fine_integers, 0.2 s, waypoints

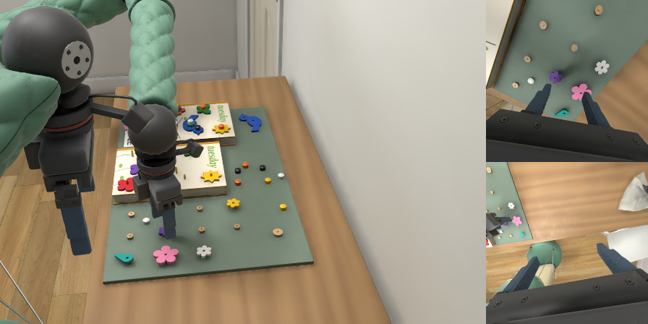R 494 -475 342, 0 0 -100, 0 -100 0, 110. L 586 -183 70, -1 1 -100, 29 -96 -1, 60. Camera 595 -1037 775, 14 82 -56, 98 -18 -1
49429,-47455,34222,-31408,1,34,11000,58556,-18334,6978,-31011,-4600,80,5965

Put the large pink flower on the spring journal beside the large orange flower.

49437,-47458,34215,-31395,-2,37,11000,58521,-21552,4991,-31150,-4160,-10,5965
